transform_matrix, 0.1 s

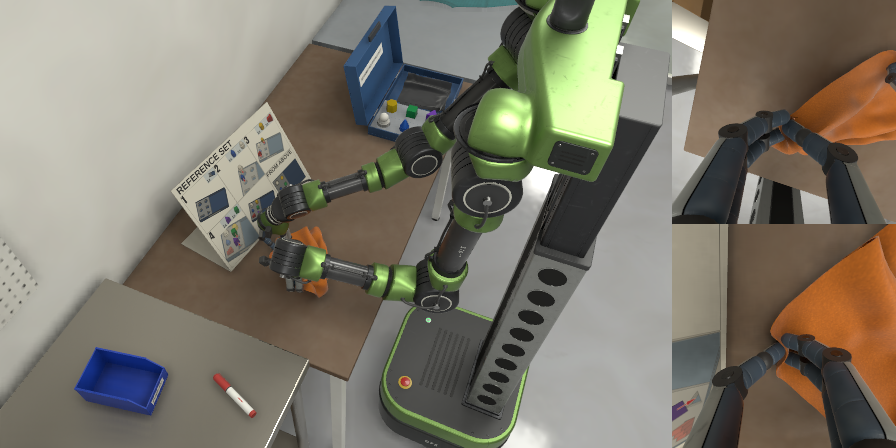R 606 129 18, 0 0 -100, -99 -15 0, 0, tips 0 -7 146, 12 5 147, -12 6 147. L 469 265 98, 0 0 -100, 38 -93 0, 0, tips 0 7 144, 12 -2 146, -12 -4 146. Base. Camera 48 952 1363, 25 -57 -78, -92 -40 -1
right matrix: 0.155 -0.988 0.004 0.606 -0.988 -0.155 0.001 0.129 0.000 -0.004 -1.000 0.018; gripper: 0.000; thumb: 0.000 -0.007 0.146; index: 0.012 0.005 0.147; middle: -0.012 0.006 0.147
left matrix: 0.927 0.375 -0.002 0.469 0.375 -0.927 0.000 0.265 -0.001 -0.001 -1.000 0.098; gripper: 0.000; thumb: 0.000 0.007 0.144; index: 0.012 -0.002 0.146; middle: -0.012 -0.004 0.146
base: 0.000 0.000 0.000

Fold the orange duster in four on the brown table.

right matrix: 0.154 -0.988 0.003 0.605 -0.988 -0.154 -0.001 0.122 0.001 -0.003 -1.000 0.037; thumb: 0.000 0.014 0.133; index: 0.012 -0.012 0.138; middle: -0.012 -0.011 0.139
left matrix: 0.927 0.375 -0.002 0.472 0.375 -0.927 0.000 0.271 -0.001 -0.001 -1.000 0.118; thumb: 0.000 -0.012 0.133; index: 0.012 0.012 0.138; middle: -0.012 0.012 0.138
